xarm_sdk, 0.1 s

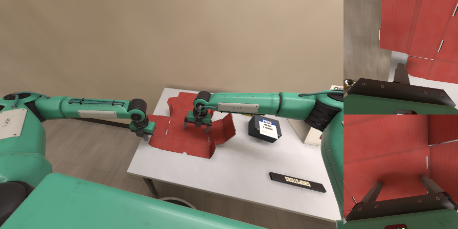R 551 -35 15, 0 0 -100, 0 -100 0, 110. L 432 222 21, 0 -1 -100, 0 -100 1, 0. Base. Camera 131 18 547, 68 14 -72, 21 -98 0
right.set_servo_cartesian([550.7, -34.5, 14.8, -180.0, 0.0, 0.3])
right.set_gripper_position(850)
left.set_servo_cartesian([431.7, 221.5, 20.9, 179.7, -0.2, -0.1])
left.set_gripper_position(0)
base.move(0.0, 0.0, 0.0)

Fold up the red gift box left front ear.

right.set_servo_cartesian([550.3, -34.8, 3.0, -179.4, 0.3, 0.5])
left.set_servo_cartesian([432.8, 221.1, 13.0, 179.8, 0.0, -0.1])
base.move(0.1, -0.1, 0.0)
